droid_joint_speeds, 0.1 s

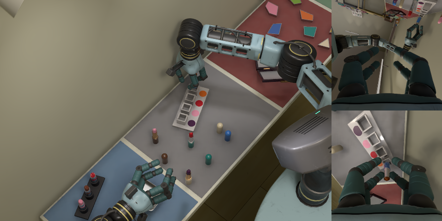R joints 77 31 -73 62 75 -94 34, 595 -229 879, 0 0 -100, 100 -8 0, 20, tips 19 -18 131, 19 18 131, -19 13 130, -19 -13 130. L joints 34 69 -55 111 -15 52 1, 404 99 978, 0 -100 0, 97 0 -26, 31, tips 19 24 131, 19 -24 131, -19 -24 131, -19 24 131. Torso joints 650. Base. Camera -62 527 2288, 38 -37 -85, -74 -67 -4

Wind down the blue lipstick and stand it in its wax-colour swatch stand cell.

[-0.09, -0.01, -0.02, -0.03, -0.04, 0.10, -0.01, 0.81, 0.000, 0.000, 0.000, 0.000, 0.000, 0.000, 0.000, 0.000, 0.000, 0.000, 0.000, 0.000, 0.00, 0.00, 0.00, 0.00, 0.00, 0.00, 0.00, 0.72, 0.000, 0.000, 0.000, 0.000, 0.000, 0.000, 0.000, 0.000, 0.000, 0.000, 0.000, 0.000, 0.000, 0.000, 0.000, 0.00]
